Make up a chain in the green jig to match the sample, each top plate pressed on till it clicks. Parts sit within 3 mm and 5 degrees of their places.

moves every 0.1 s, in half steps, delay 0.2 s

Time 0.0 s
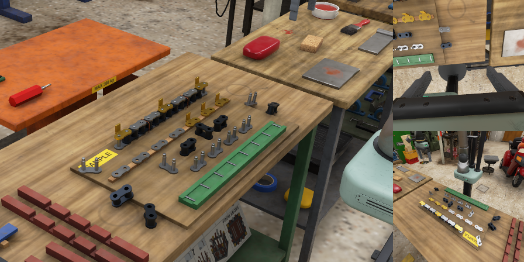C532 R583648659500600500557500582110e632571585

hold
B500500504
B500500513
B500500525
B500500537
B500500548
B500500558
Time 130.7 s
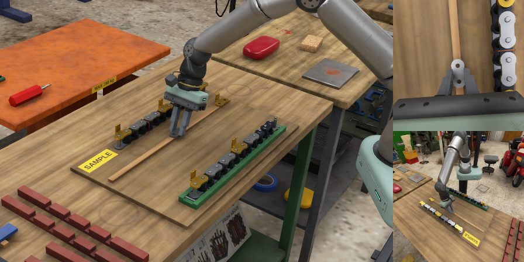C532 R498718601483595474417500555021e572606584

R566444500
R592460499
R606480499
R609490497
R608490499e562454494
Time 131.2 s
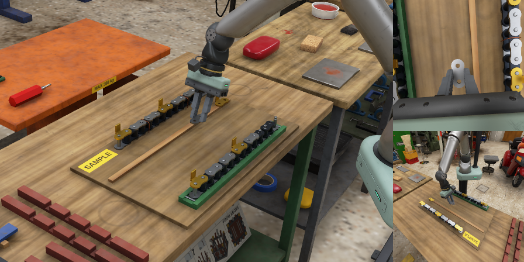C532 R518707601482595474417499556020e587590583

R609490497
R609490497
R606492499
R594498499
R563514499
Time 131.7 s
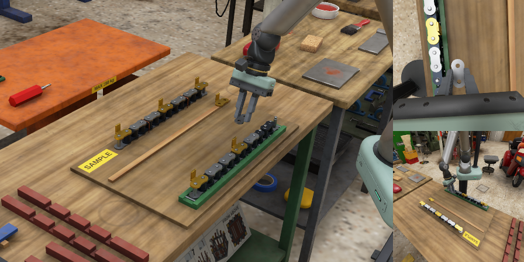C532 R545704600482595474417499556020e602580583

R534528499
R512524501
hold
hold
hold
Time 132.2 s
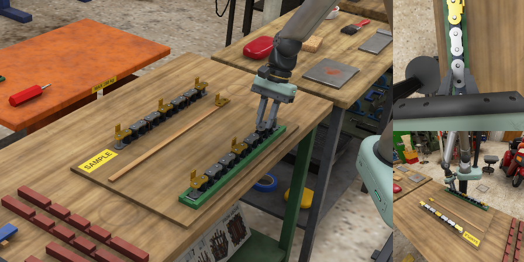C532 R557708600483595474417500555020e608578584

hold
R498502499
R499506498
R500512500
R500516500
hold
R501504498
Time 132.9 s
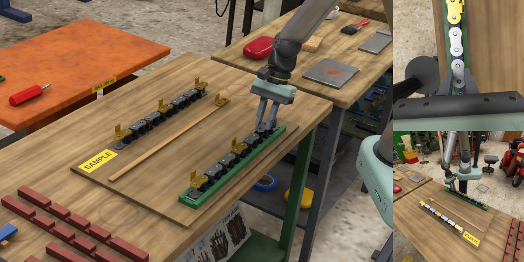C532 R557709600483595474417500556020e607578585

hold
hold
R499510498
R499516498
R499520498
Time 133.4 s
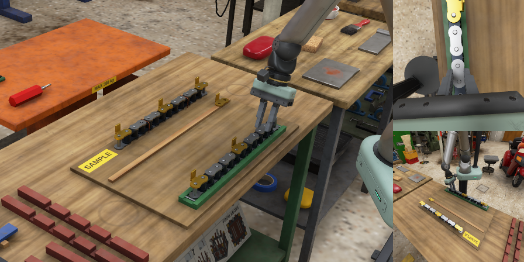C532 R557711600483595474417500556020e606579585

R499522498
R497524495
R499522496
R499514498
R501506498
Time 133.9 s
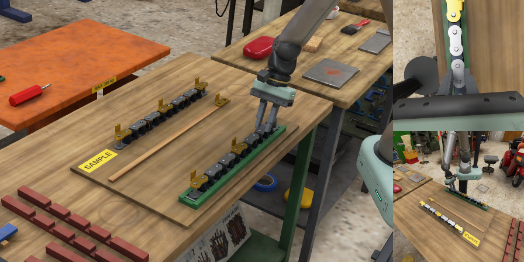C532 R557711600482595474417500556021e606579586

R501500498
R501494498
R500492500
hold
hold
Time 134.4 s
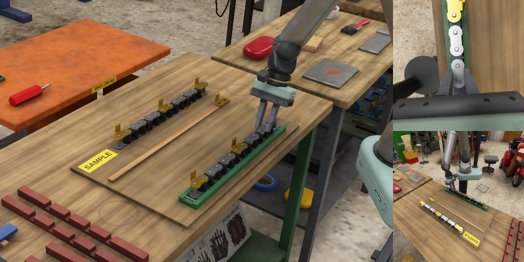C532 R557710600483595474417500556021e606579585

hold
R500504500
R500510500500500500510
hold
R500506500500500500500
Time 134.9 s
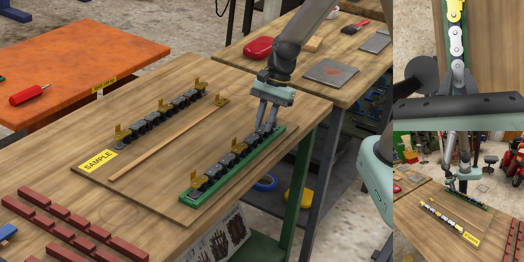C532 R557711600483595474417500555025e606579585

R500502500
hold
hold
R500478500
R497456503
R488436520
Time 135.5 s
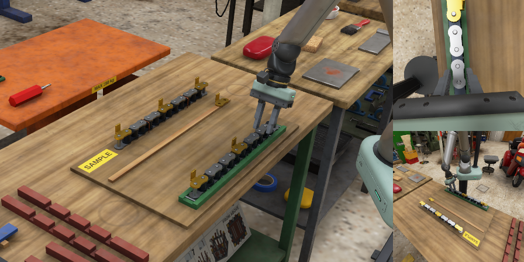C532 R557712600483595474417500555031e605579586

R476428541501500498488
R464450569508500494500
R454482589515500490500e455520506
R446504595518500488500
R446510595515500490500
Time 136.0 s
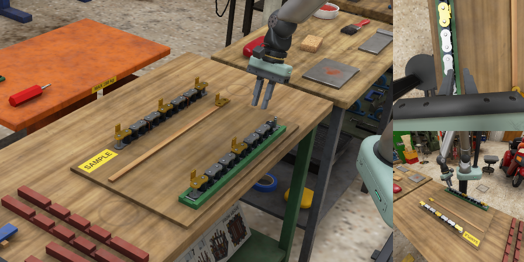C532 R551696611486597478417500555019e608578583

R448512598515500492500
R447514599515500492500
R448514596515502492500
R451518592515502492500
R459530574512500493500
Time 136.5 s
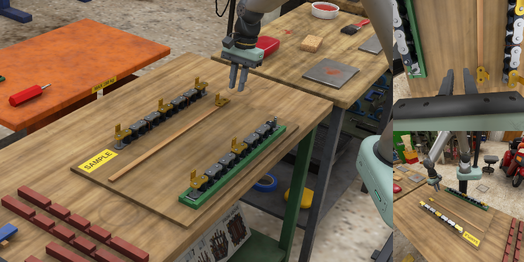C532 R537698636494599491417500555019e593587589

R471542552507500496500e453550520
R484548529504500499500
R493544510
R499526502
R500508500
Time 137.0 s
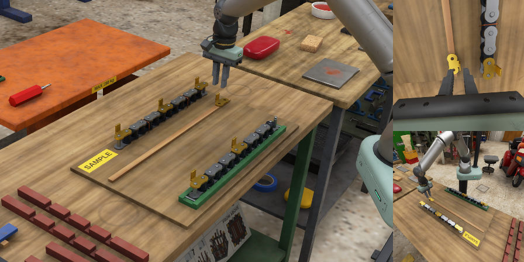C532 R528709653500600500417500556019e579602597

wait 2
R500500500
R500502500
R500514500
R500528500
R500534500
